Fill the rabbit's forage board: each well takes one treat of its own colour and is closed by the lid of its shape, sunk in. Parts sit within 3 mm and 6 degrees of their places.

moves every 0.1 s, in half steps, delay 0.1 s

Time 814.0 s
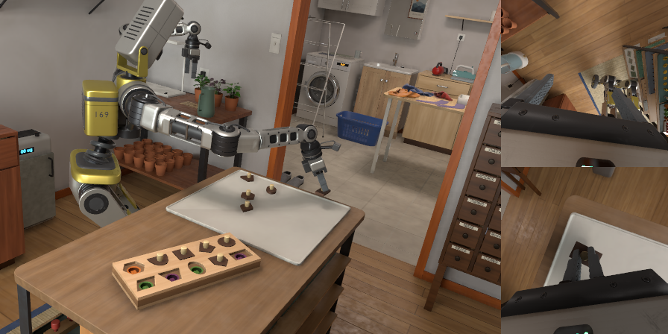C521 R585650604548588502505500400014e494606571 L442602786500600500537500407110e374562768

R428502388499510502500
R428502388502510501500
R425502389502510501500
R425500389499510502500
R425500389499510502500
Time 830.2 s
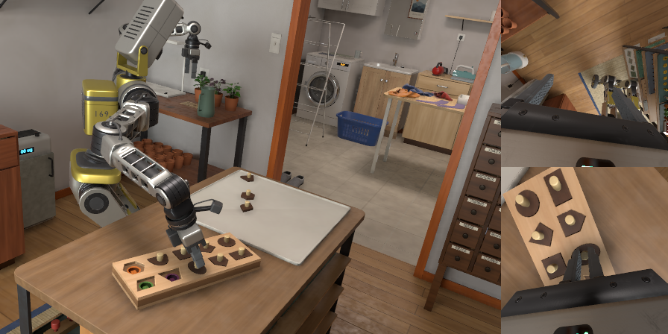C521 R489659485534593517545500411014e420601528 L442602786500600500537500407110e374562769

R500482500
R500486500
R500490500
R500494500
hold
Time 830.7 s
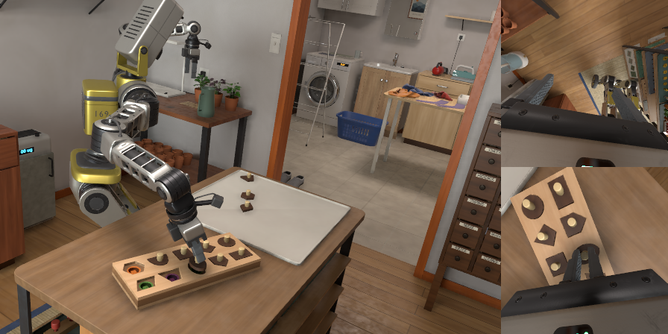C521 R489655485534593517545500411014e420599528 L442602786500600500537500407110e374562769

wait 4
R501498498
R502494497
R504492498
R505492496
R504494498
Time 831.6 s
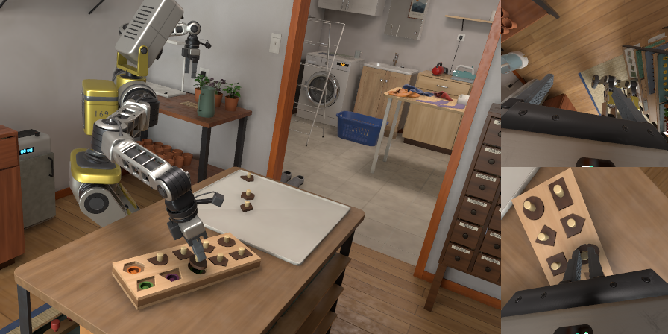C521 R489654485534593517545500410014e421599528 L442602786500600500537500407110e374562769

R503496500
hold
hold
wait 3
R497502500500498500500
R495504504500496500500e496510499
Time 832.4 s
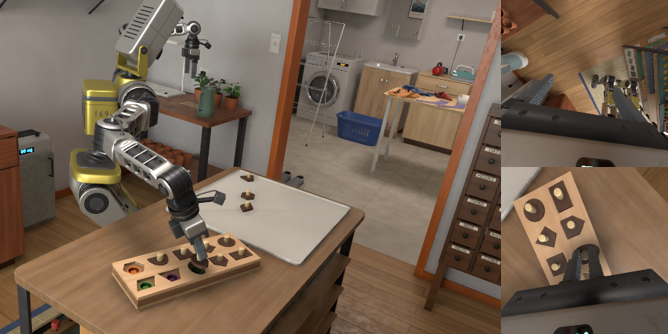C521 R490653485534593517545500411014e422598528 L442602786500600500537500407110e374562769

R494508505
R495512504500498500500
R496516502
R500518500
R500518500
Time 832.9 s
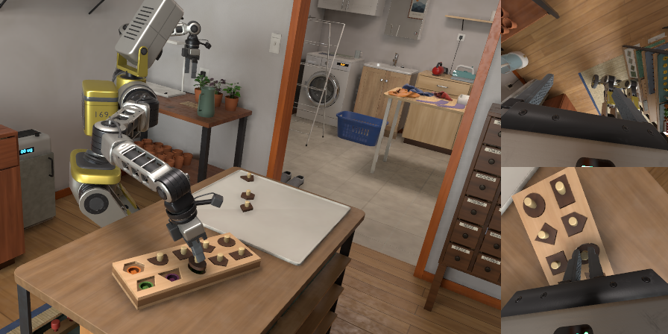C521 R489655485534593517547500412014e421600528 L442602786500600500537500407110e374562768

R500518500
R500514500
R500510500
hold
hold
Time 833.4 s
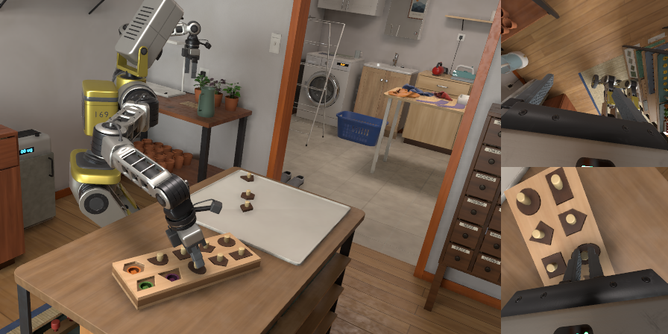C521 R489659485534592517547500412014e421602528 L442602786500600500537500407110e374562768

hold
R500502500
hold
hold
hold
R500500500
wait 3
R500500500500500500516
hold
hold
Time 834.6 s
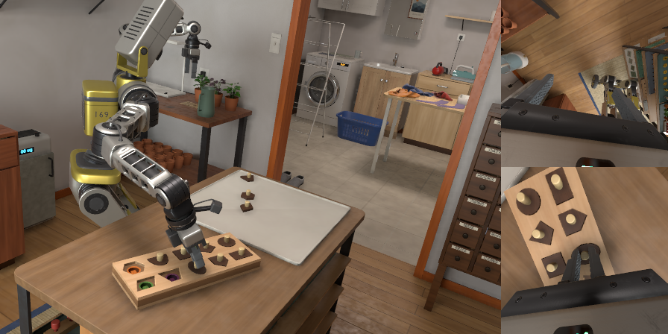C521 R489659485534593517547500412030e421601528 L442602786500600500537500407110e374562768

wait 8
R500502500
hold
hold
R500498500
R500486500
R502474501
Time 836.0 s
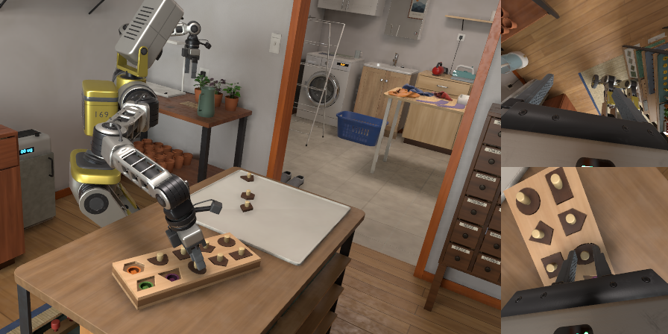C521 R489659485534593517547500412030e421601528 L442602786500600500537500407110e374562768

R502468504
R502470514
R507480542499504502500
R513492574499506502500
R517498602499508502500e452486507
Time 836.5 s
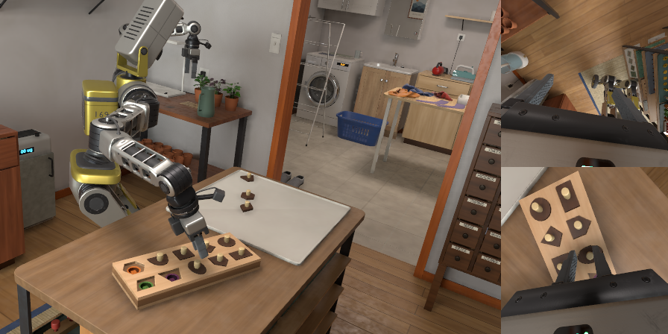C521 R490652490533593517546500411030e417598528 L442602786500600500537500407110e374562768

R522500620499512502500e457488508
R523500628500512503500
R524498629502512501500
R523500628500512503500
R522500630500510503500e516482499
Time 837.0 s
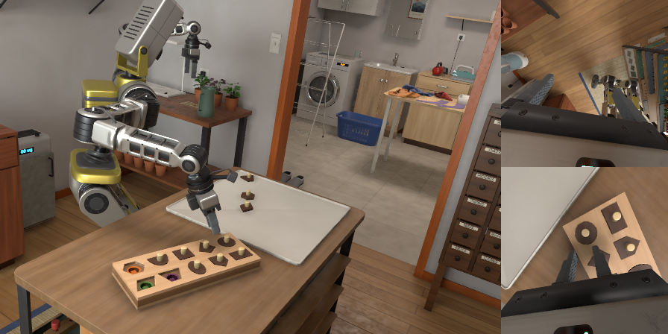C521 R496652521533594512537499407030e408593530 L442602786500600500537500407110e374562768

R522502630500510503500e528490496
R523502628500512503500e545492493
R523500628500512503500e560496492
R522500630500512503500e579504493
R522500630500512503500e592512496
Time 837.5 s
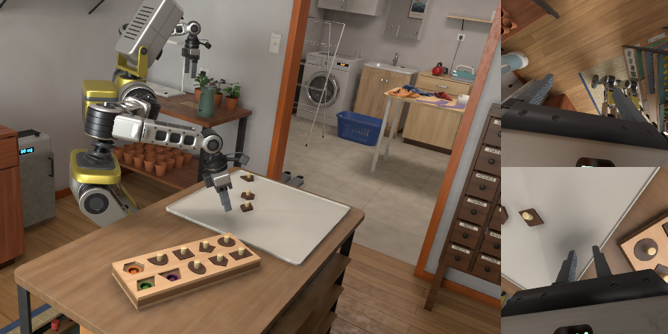C521 R503652555532595508527499404030e418589529 L442602786500600500537500407110e374562768

R523500628502512501500e608522505
R523502628500512503500
R523500628500512503500
R523500628500512503500
R523500628500514503500e640550565
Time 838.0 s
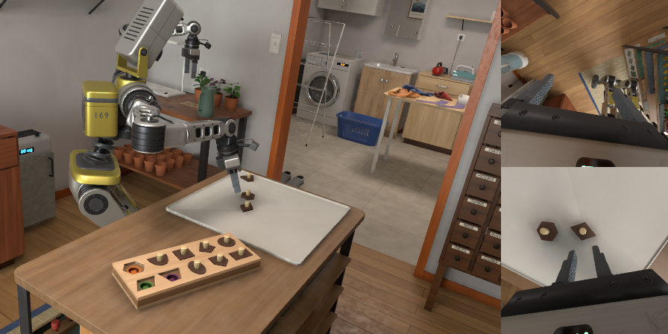C521 R510652590530595504517499401030e449597531 L442602786500600500537500407110e374563768

R523502628500514503500e634542588
R522500630500512503500e622536604
R522500630500510503500e607532615
R523500628502510501500e589526622
R520506621502510501500e570518618
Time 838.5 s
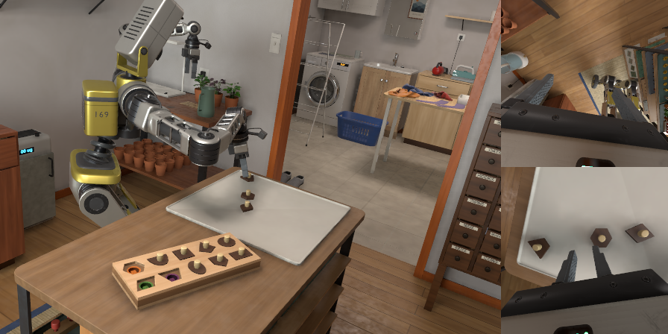C521 R517652625527596501505499400030e484608555 L442602786500600500537500407110e374562768

R517512609500510503500
R513520584
R509526556500504500500
R504522528
R502514511
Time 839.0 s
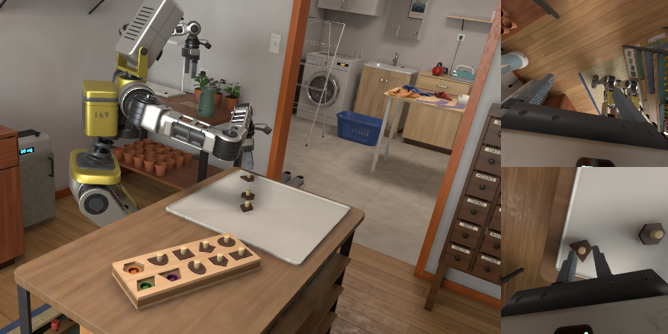C521 R522656650526597498497499400030e497613580 L442602786500600500537500407110e374562768

hold
R498502499
hold
hold
hold
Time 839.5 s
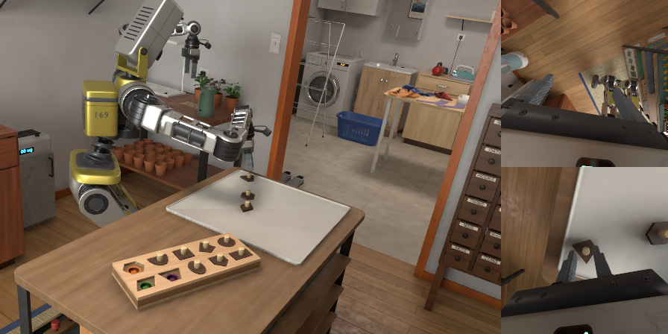C521 R522658651526597499497500400030e497613581 L442602786500600500537500407110e374562768

R500512500
R500522500
R501532498
R500534500
R498526499
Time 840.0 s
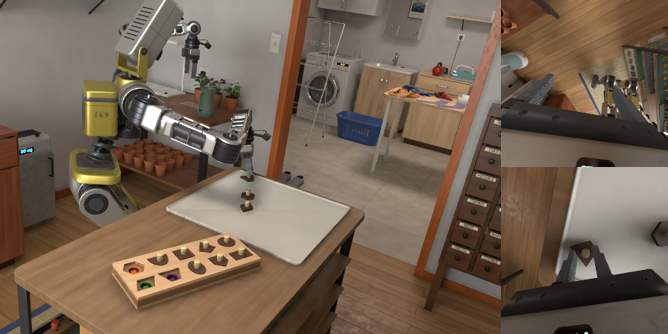C521 R522663651526597499497499400030e497615581 L442602786500600500537500407110e374562768

R500516500
R500508500
hold
hold
hold
R500500500500500500470
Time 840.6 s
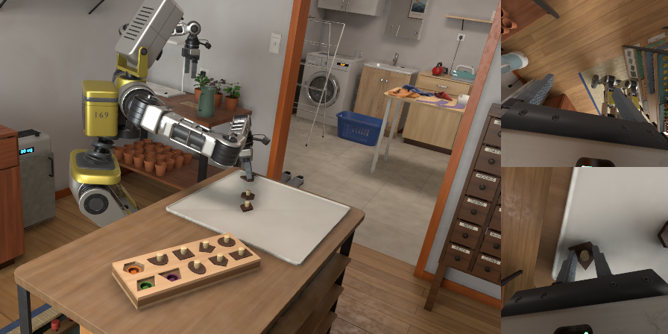C521 R522667651526597499497500400030e497617581 L442602786500600500537500407110e374562768

hold
hold
hold
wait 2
R500480500
R501460498
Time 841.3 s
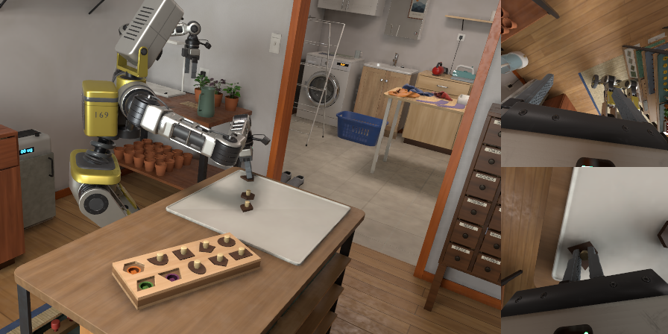C521 R522667651526597499497500400014e497617581 L442602786500600500537500407110e374562768

R499442494
R497436488
R491444461
R484462431500498500500
R478482402500496500500
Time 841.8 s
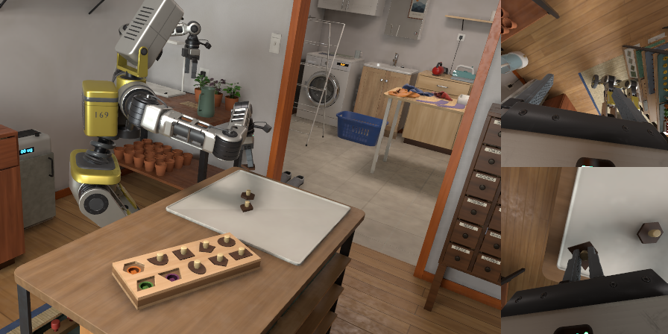C521 R521653647526596499497500400014e497611577 L442602786500600500537500407110e374562768

R472494383500494500500
R470500374499494502500
R469500373499496502500
R469500373499496502500
R469500373500494500500
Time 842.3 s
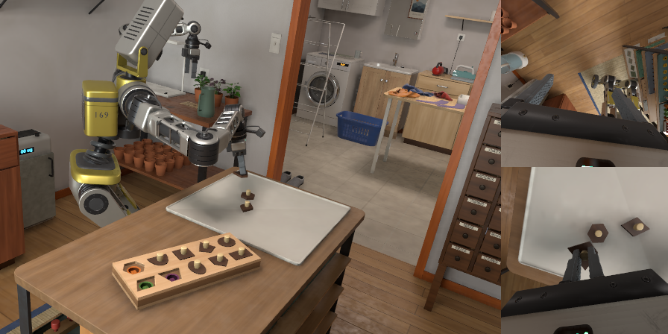C521 R513650617526596500501500400014e478607548 L442602786500600500537500407110e374562768

R470500374500494500500
R472500373499496502500
R470500372499496502500e355450458
R470500372500496500500e357460475
R469500373500496500500e367470489
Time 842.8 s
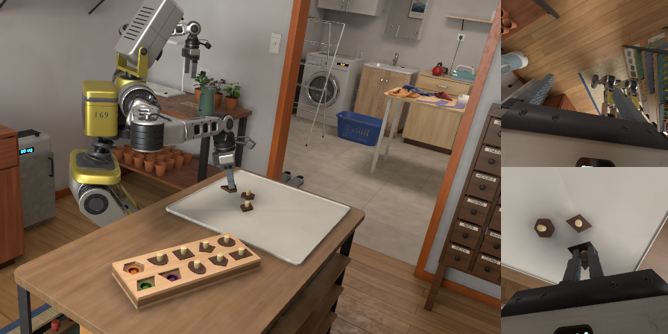C521 R504650583526597501506500400014e441593529 L442602786500600500537500407110e374563768

R469500373500496500500e384478502
R469500373499494502500e400486508
R472500373499494502500e420496511
R472500373500494500500
R469500373498494499500
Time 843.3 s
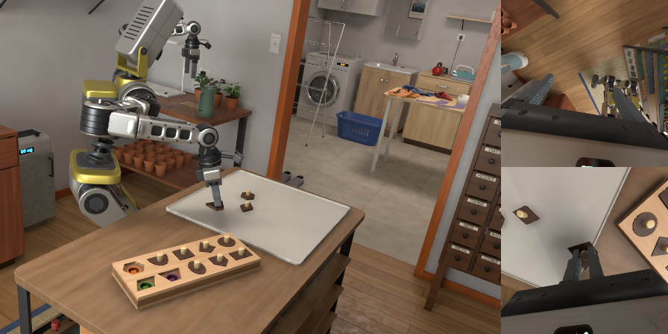C521 R495650549526597503511500401014e411589530 L442602786500600500537500407110e374562768

R469500373497494500500
R470500374e479512505
R470500374500496500500e493520500
R469500373500494500500e502518497
R469500373499494502500e518514493
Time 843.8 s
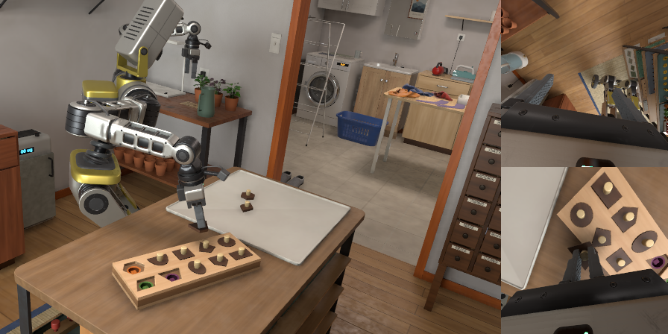C521 R486650514526596505515501401014e403591532 L442602786500600500537500407110e374562768

R472502376497494500500e530516490
R473506384497494500500e542518486
R475510395
R482518420497496500500
R489524445
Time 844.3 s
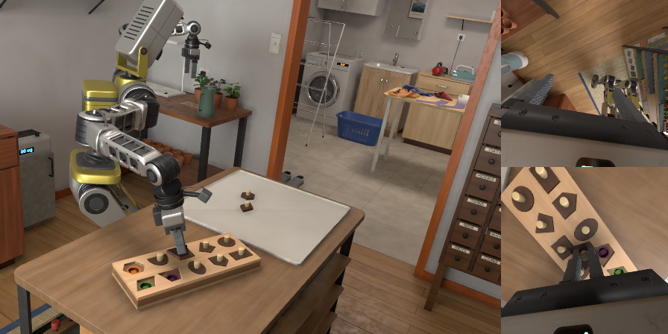C521 R477651482526596506520501402014e411596529 L442602786500600500537500407110e374562768

R496522472
R500514490
R501506498500500500500
hold
hold
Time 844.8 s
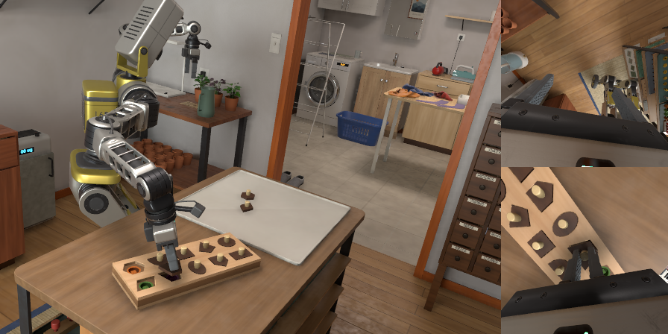C521 R475656475526597505521500402014e416598528 L442602786500600500537500407110e374562768

hold
hold
R500504500
R500508500
R502514501
R502516501
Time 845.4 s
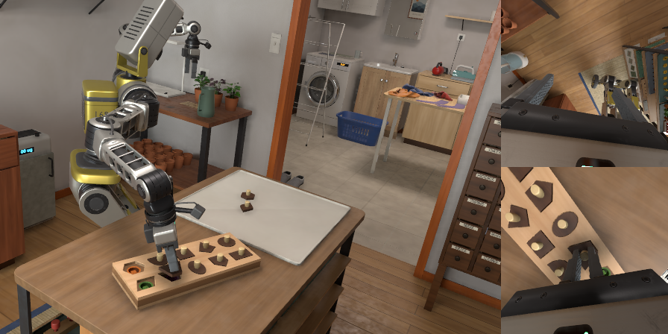C521 R475657475526596506521500402014e416599528 L442602786500600500537500407110e374562768

R500516500
R500516500
R500512500
R500510500
R500506500
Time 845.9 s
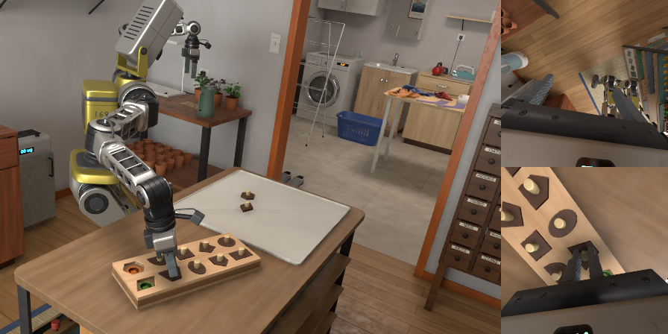C521 R475661475525597506521500402014e417600528 L442602786500600500537500407110e374562768

R500502500
hold
hold
R500502500500500500516
hold
hold
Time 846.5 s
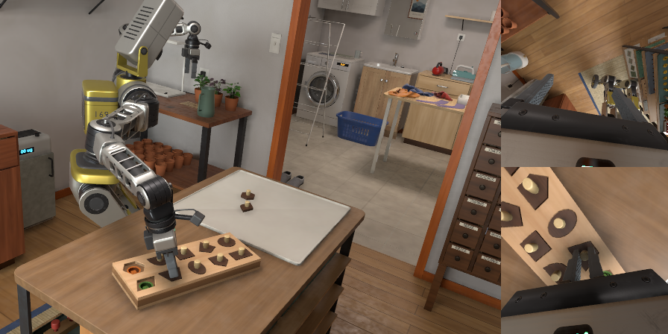C521 R475661475525597505521500402016e417600528 L442602786500600500537500407110e374562768

hold
R501492498
R501476498
R500464503
R501460506
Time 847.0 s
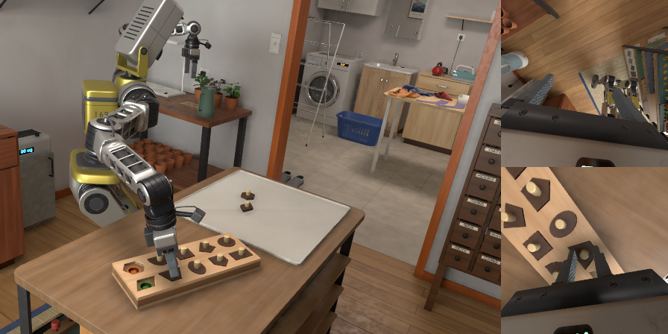C521 R475658475526597505521500402030e417599528 L442602786500600500537500407110e374562768

R507470520500504500500
R519484549500510500500e465490507
R531494577500516500500e456490510
R538498600501520498500e461482509
R542500615500522500500e471476509
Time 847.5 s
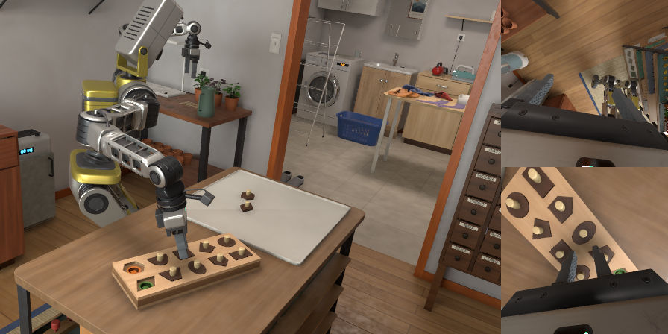C521 R480652487526597503513499401030e410595530 L442602786500600500537500407110e374562768

R544500619500524500500e482476507
R546500620503524500500e500478503
R544500619503524500500e513480499
R546500620502524501500e528484496
R543500621502524501500e542486493
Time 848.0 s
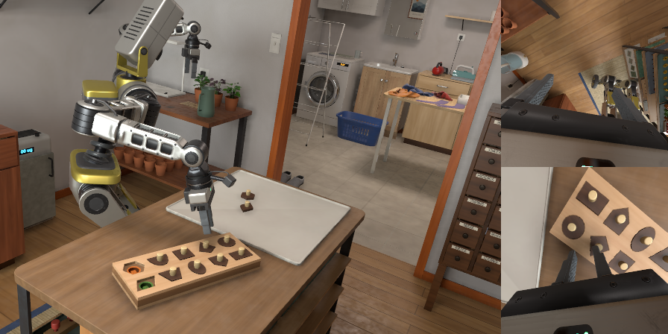C521 R493652519526597497491499400030e408589531 L442602786500600500537500407110e374562768

R544500619501524498500e553496492
R544500619501524498500
R544500619502524501500
R544500619502524501500
R544500619501524498500
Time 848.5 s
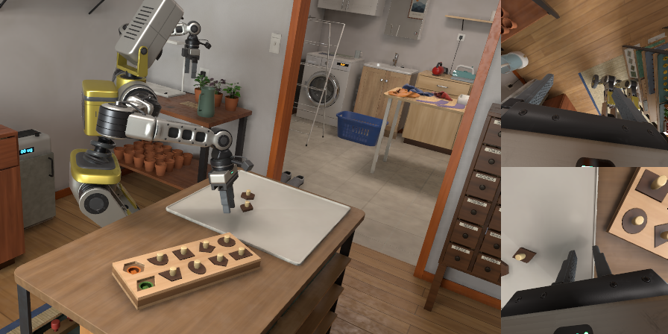C521 R506652551524597492469500405030e424588529 L442602786500600500537500407110e374562768

R544500619501524498500
R543504613500524500500
R539510606500522500500
R531516587500518500500
R521524563500512500500
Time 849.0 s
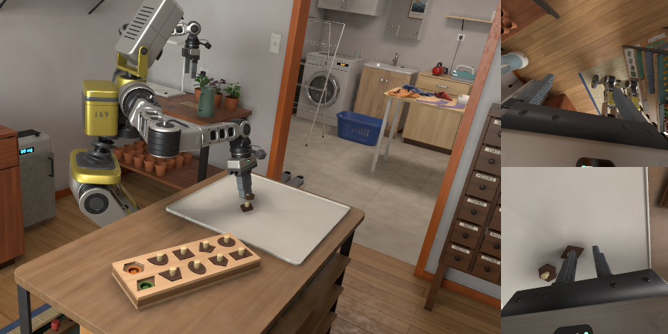C521 R518654581522597487450500413030e455598533 L442602786500600500537500407110e374562768

R514524535501508498500
R507518515
R500510503
hold
hold
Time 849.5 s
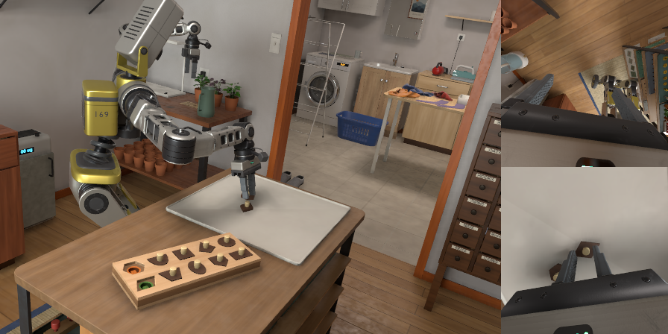C521 R520658588522596486446500416030e465603538 L442602786500600500537500407110e374562768

hold
R500510500
R500522500
R500532500
R500534500
R498528499
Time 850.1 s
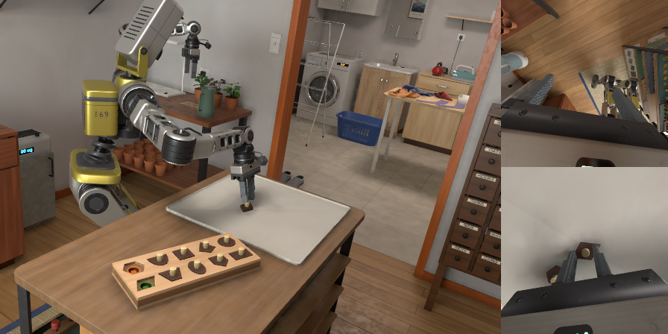C521 R520662588522596486446500416030e465604538 L442602786500600500537500407110e374562768

R500516500
R500508500
hold
hold
hold
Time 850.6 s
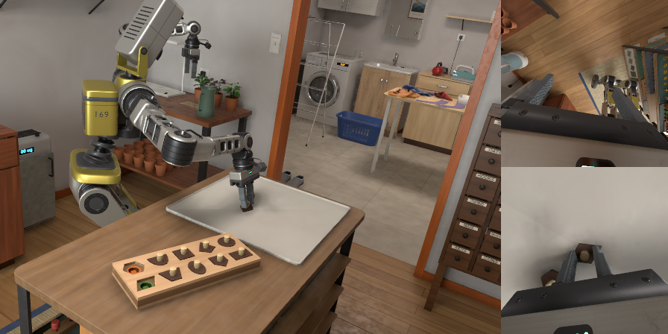C521 R520667588522597486446500416030e465605538 L442602786500600500537500407110e374562768

R500498500500500500470
hold
hold
hold
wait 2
R500482500
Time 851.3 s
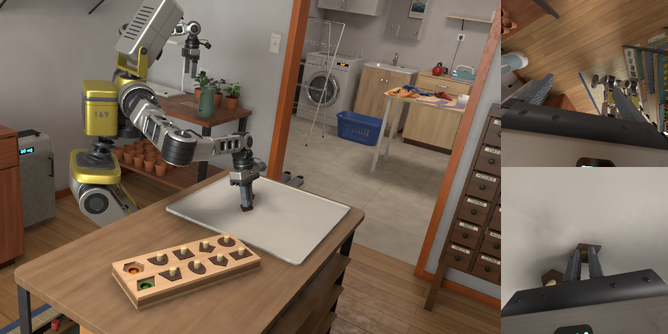C521 R520666588522597486446500416014e465605538 L442602786500600500537500407110e374562768

R500462500
R498444496
R495438489
R485444467
R472460440
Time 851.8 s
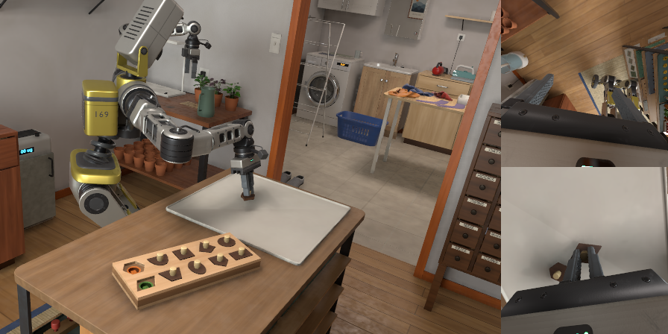C521 R520654586522596486446501416014e464602537 L442602786500600500537500407110e374562768

R460478412e410460461
R453492391e386458463
R449498383e378462473
R447500382e377462485
R447500382499502502500e385464495
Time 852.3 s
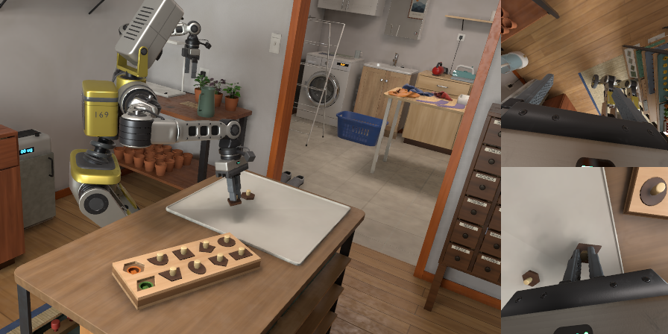C521 R507650560522597486446501416014e438592529 L442602786500600500537500407110e374562768

R447500382499502502500e398474504
R449500383e409484510
R447500382e418488514
R447500382e432496515
R449500383e443504513
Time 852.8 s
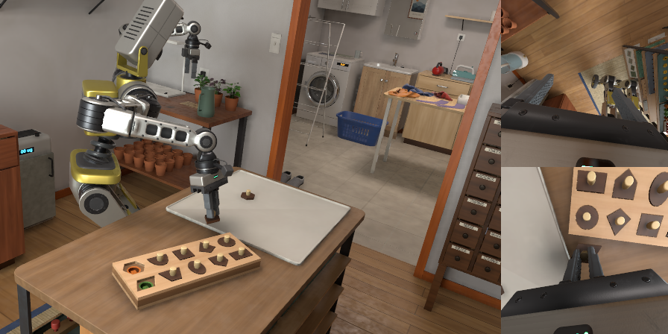C521 R492650528522597486445500416014e411586531 L442602786500600500537500407110e374562768

R449500383500502500500e457508511
R449500383e469508509
R447500382e482512504
R447500382e489514502
R447500382e500518497
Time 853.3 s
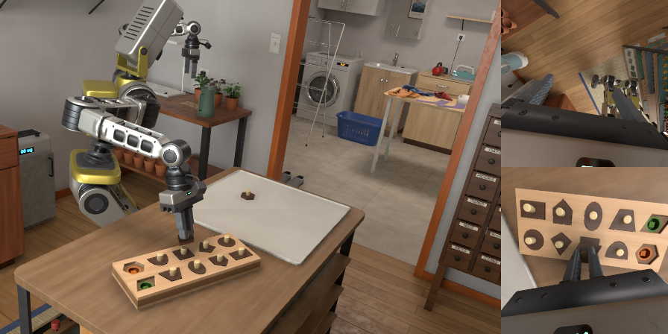C521 R477650497522597486444501417014e400588534 L442602786500600500537500407110e374562768

R449500386e513520492
R453504394e521518491
R459510403e531524488
R470518426
R481526451
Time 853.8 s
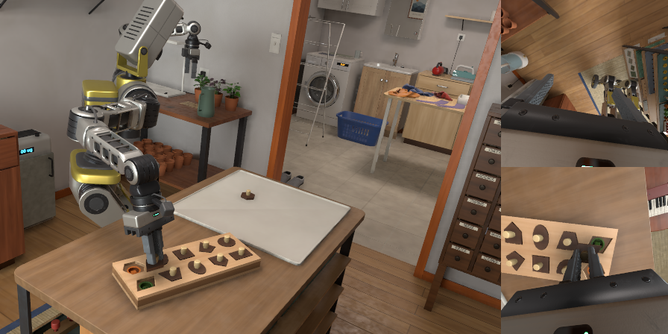C521 R464652469522597486444501417014e404594532 L442602786500600500537500407110e374562768

R490520476
R498512493
R501506498
hold
hold
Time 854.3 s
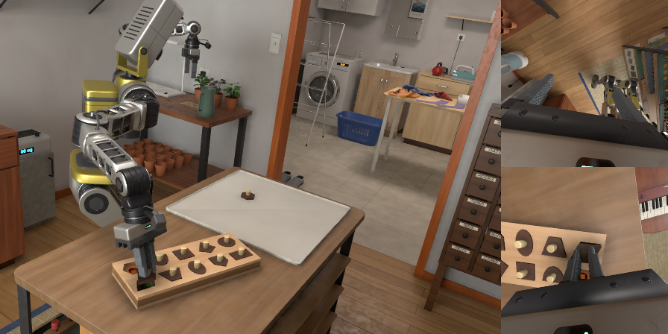C521 R461656464522597486445500417014e408597530 L442602786500600500537500407110e374562768

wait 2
R502504501
R502508501
R500512500
R500516500
R500518500
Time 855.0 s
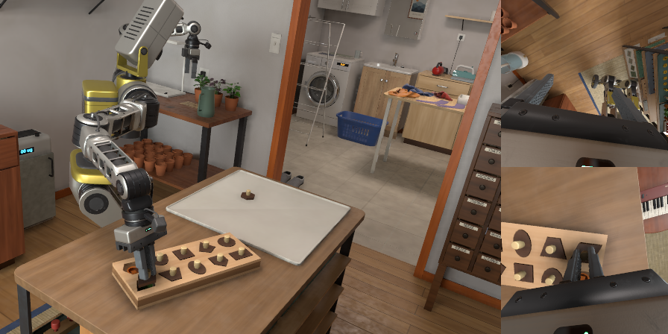C521 R462658464522597486445500417014e408598530 L442602786500600500537500407110e374562768

R500516500
R500512500
R501512498
hold
hold
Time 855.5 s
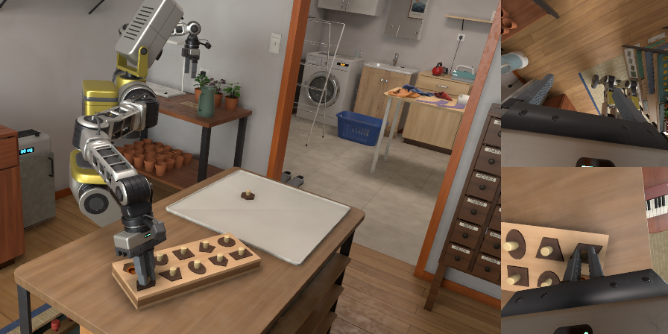C521 R461661464521597486444500417014e408599530 L442602786500600500537500407110e374562768

hold
R503500500498500499516
hold
hold
hold
R497490500
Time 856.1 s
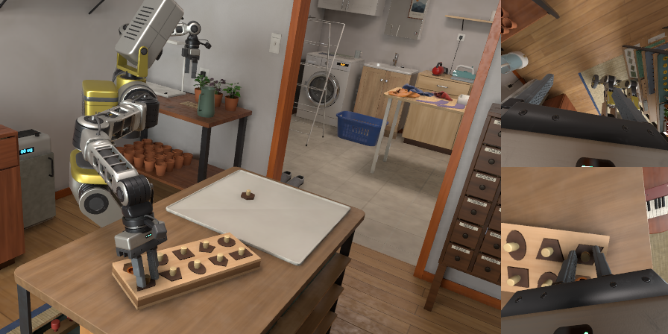C521 R462661464522597485445500417030e408599530 L442602786500600500537500407110e374562768

R499476502
R500466503
R504462505
R510472524502500501500
R521486555503500502500
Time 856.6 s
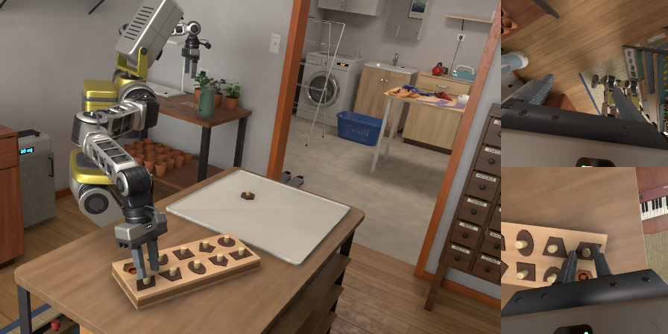C521 R462655465522596485445500417030e407596530 L442602786500600500537500407110e374562768

R532496585502500504500e470480510
R540498608504500505500e472480512
R545500622504500505500e481478509
R547500626504500505500e494478505
R547502626504500505500e510480500
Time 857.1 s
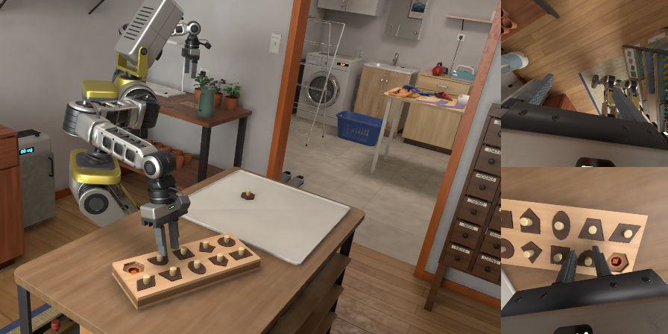C521 R471653488518598487444500417030e401590533 L442602786500600500537500407110e374562768

R547502626505500506500e520482497
R547500626506500505500e532484494
R547500626506500505500e540494489
R547500626504500505500
R548502624504500505500
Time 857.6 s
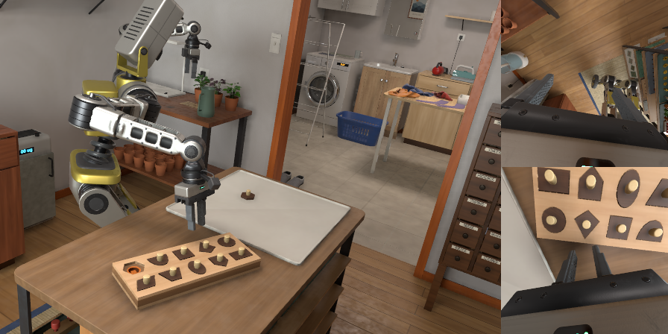C521 R485653522513599491444500417030e407586532 L442602786500600500537500407110e374562768

R548502624505500506500
R547500626505500506500e590520489
R547500626504500505500e599530493
R546500623504500505500
R546500623504500505500
